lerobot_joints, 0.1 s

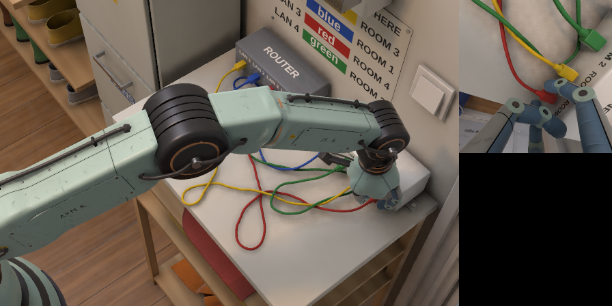R joints 6 56 55 4 54 -21, 681 -59 41, 13 3 -99, 97 22 13, 33, tips 0 28 100, 19 11 147, -20 12 147. Torso joints 291. Base. Camera 156 -559 1149, 24 53 -82, 91 -42 0
{"j1.pos": 5.7, "j2.pos": 56.4, "j3.pos": 55.4, "j4.pos": 3.8, "j5.pos": 54.4, "j6.pos": -20.7, "grip.pos": 23, "thumb_x.pos": 0.0, "thumb_y.pos": 28.2, "thumb_z.pos": 100.0, "index_x.pos": 19.0, "index_y.pos": 11.5, "index_z.pos": 146.9, "middle_x.pos": -20.0, "middle_y.pos": 12.1, "middle_z.pos": 147.5, "t1.pos": 290.5, "forward.pos": 0.0, "left.pos": 0.0, "turn_left.pos": 0.0}

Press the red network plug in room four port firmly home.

{"j1.pos": 5.7, "j2.pos": 56.2, "j3.pos": 55.7, "j4.pos": 3.8, "j5.pos": 54.3, "j6.pos": -20.7, "grip.pos": 23, "thumb_x.pos": 0.0, "thumb_y.pos": 28.3, "thumb_z.pos": 102.3, "index_x.pos": 19.5, "index_y.pos": 11.5, "index_z.pos": 146.3, "middle_x.pos": -19.3, "middle_y.pos": 11.3, "middle_z.pos": 146.6, "t1.pos": 290.5, "forward.pos": 0.0, "left.pos": 0.0, "turn_left.pos": 0.0}
